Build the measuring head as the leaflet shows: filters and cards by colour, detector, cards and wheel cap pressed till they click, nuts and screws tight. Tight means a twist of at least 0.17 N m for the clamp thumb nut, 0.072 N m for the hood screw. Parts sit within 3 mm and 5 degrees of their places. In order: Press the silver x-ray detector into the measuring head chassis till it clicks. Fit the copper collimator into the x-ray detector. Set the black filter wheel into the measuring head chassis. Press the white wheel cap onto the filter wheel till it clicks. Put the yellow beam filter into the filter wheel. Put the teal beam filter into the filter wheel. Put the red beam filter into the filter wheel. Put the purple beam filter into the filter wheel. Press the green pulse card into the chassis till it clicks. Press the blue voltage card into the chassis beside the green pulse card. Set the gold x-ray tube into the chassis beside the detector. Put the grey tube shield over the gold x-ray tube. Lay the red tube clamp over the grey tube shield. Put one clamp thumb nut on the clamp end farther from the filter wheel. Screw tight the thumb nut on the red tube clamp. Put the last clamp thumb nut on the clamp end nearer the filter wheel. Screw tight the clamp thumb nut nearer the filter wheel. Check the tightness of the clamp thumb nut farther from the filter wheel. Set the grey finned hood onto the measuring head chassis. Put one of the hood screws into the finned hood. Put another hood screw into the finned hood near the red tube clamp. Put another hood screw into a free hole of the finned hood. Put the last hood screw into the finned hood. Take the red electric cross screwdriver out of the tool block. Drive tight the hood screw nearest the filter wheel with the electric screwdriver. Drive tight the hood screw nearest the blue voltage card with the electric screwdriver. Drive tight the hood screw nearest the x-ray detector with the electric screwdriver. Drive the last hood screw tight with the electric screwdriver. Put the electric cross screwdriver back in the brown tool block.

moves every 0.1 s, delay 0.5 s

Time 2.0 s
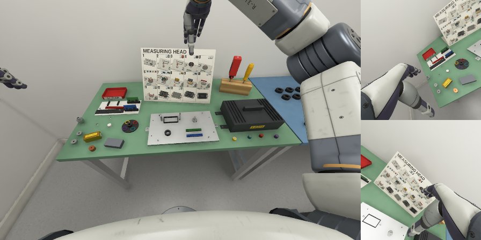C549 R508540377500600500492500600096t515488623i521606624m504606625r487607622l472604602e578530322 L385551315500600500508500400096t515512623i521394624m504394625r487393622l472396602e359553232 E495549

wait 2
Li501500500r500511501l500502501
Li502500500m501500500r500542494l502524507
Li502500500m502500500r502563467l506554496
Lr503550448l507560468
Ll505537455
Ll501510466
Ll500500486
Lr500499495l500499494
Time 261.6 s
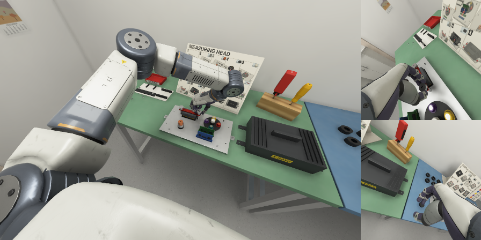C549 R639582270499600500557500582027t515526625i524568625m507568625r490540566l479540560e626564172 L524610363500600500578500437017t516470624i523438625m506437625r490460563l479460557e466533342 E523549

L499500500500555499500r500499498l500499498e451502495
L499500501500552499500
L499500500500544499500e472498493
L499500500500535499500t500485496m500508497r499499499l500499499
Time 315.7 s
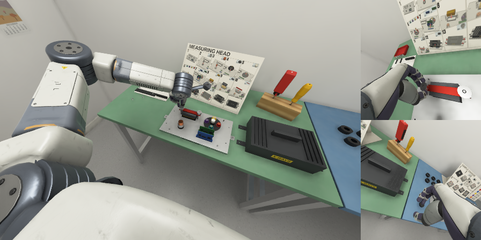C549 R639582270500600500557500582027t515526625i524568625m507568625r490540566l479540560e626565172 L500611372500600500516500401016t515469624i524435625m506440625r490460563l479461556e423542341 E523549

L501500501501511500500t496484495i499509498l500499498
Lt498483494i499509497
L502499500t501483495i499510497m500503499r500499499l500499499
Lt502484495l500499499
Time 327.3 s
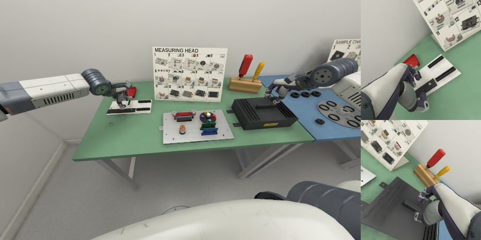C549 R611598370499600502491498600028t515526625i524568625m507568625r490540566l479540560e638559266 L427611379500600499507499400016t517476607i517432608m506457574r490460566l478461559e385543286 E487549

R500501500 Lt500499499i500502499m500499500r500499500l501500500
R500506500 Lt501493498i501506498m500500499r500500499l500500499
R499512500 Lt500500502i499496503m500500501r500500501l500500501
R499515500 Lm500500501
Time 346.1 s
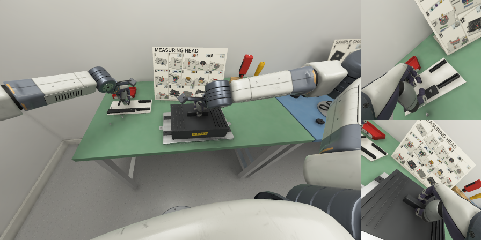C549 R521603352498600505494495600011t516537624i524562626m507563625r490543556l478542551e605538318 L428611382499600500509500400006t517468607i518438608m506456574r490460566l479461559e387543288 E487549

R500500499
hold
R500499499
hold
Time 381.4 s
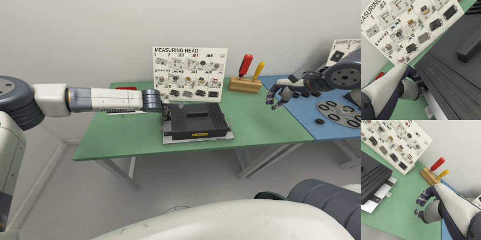C549 R592582344499600500497500600014t515533625i524561625m507562625r490540566l479539559e638566258 L481620362500600500488500401000t515460625i524445625m507446625r490459562l479461556e406546302 E487549

hold
hold
L500502499
L500504499
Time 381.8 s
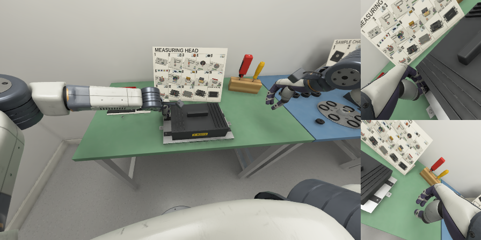C549 R592582344499600500497500600014t515533625i524561625m507562625r490540566l479539559e638566258 L481618362500600500488500401000t515460625i524445625m507446625r490459562l479461556e406545302 E487549

L500504499
L500503500
hold
hold
hold
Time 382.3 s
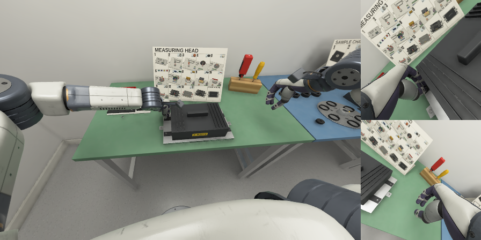C549 R592582344499600500497500600014t515533625i524561625m507562625r490540566l479539559e638566258 L480619362499600500488500401000t515460625i524445625m507446625r490459562l479461556e406545302 E487549

L500500499
hold
hold
L501501501
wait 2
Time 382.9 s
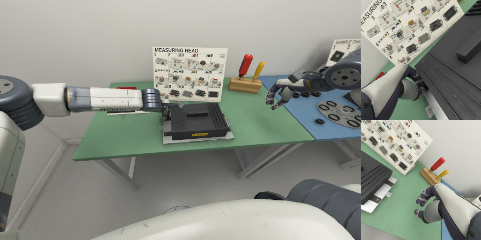C549 R592582344499600500497500600014t515533625i524561625m507562625r490540566l479539559e638566258 L481620362500600500488500401000t515460625i524445625m507446625r490459562l479461556e406546302 E487549

L499500500
hold
L500501500
hold
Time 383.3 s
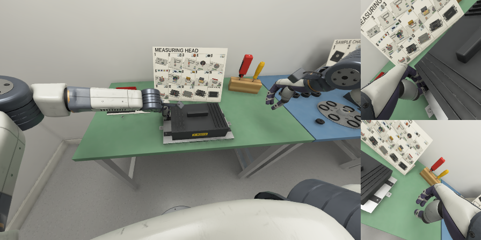C549 R592582344499600500497500600014t515533625i524561625m507562625r490540566l479539559e638566258 L481620362500600500488500401000t515460625i524445625m507446625r490459562l479461556e406546302 E487549

L500501500
hold
hold
hold
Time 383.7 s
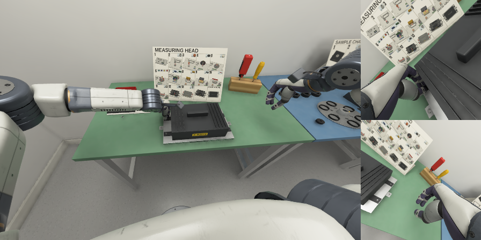C549 R592582344499600500497500600014t515533625i524561625m507562625r490540566l479539559e638566258 L480620362500600500488500401000t515460625i524445625m507446625r490459562l479461556e406546302 E487549

Lt501498500i500501500m500501500
Lt499500500i500501500m500501500
Lt500502500i500498500m500498500
Lt500504500i500496500m500495500
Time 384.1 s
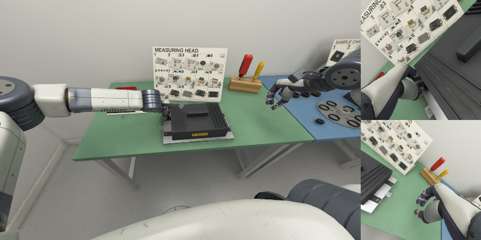C549 R592582344499600500497500600014t515533625i524561625m507562625r490540566l479539559e638566258 L481620362500600500488500401000t515460625i524445625m507446625r490459562l479461556e406546302 E487549

Lt500507500i500493500m500493500r500500501l500500501
Li500495500m500494500r500500502l500500502
Lt500503500i500499500m500497500
Lr500500502l500500502
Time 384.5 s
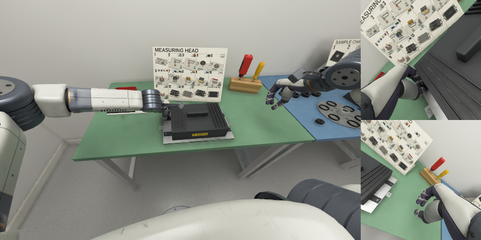C549 R592582344499600500497500600014t515533625i524561625m507562625r490540566l479539559e638566258 L481620362500600500488500401002t515462625i524444626m507445625r490459562l479461556e406546302 E487549

Lm500501500
Lr500500502
hold
hold
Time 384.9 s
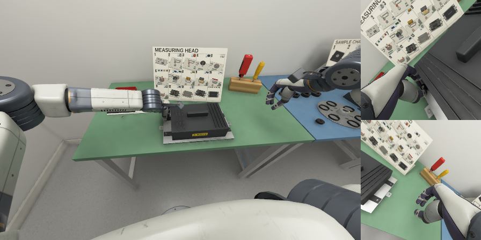C549 R592582344499600500497500600014t515533625i524561625m507562625r490540566l479539559e638566258 L481620362500600500488500401014t515468625i524439626m507438625r490459565l478461559e406546302 E487549

R491501501500499500500 L500491500
R480503503500497500500 L500481500
R468505504500494500500 L499468499
R459506505500493500500 L496460497500499500500t500504500i500495500m500495500e495475493
R451506506500492500500 L482463490500497500500t500516500i500483500m500483500e484475486
R447507507500491500500 L468472481500495500500t500527499i499476500m500477500e471481478
R445507507500491500500 L458482474499494500500t500535499i499466500m500471501e462488471
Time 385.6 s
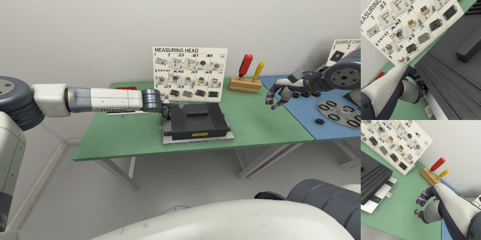C549 R589582344499600500496500600014t515533625i524561625m507562625r490540566l479539559e638565260 L480618362499600500488500401013t515468625i524439626m507439625r490459566l478461559e406544302 E487549

R445507507500492500500 L455489472499494500500t500527499i499473499m500470500e462492468
R446507507500491501500 L453492472500493500500t500518498e461495464
R447508507500491501500 L454492472500493500500i500493498e463497462
R447507507500491500500 L455492471499494500500e465500459
